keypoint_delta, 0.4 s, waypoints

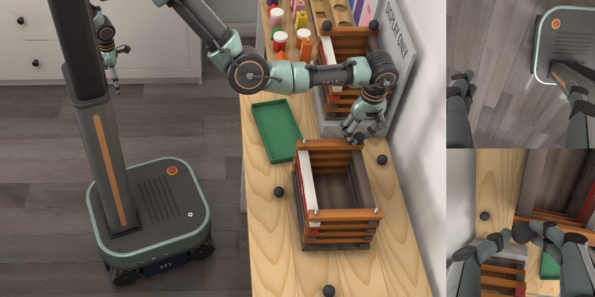R 375 1061 927, 0 100 0, -96 0 -28, 25, tips 0 -22 144, 12 20 146, -12 22 146. L -407 1367 1478, 0 100 0, 36 0 -93, 126, tips 0 75 145, 12 -74 147, -12 -74 147. Base. Camera 2044, 1 77 64, 100 -1 0

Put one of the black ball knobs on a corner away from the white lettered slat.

R500500500499500511499500489t500499500i500502500m500501500 L500500500500500499500500499 B500500500
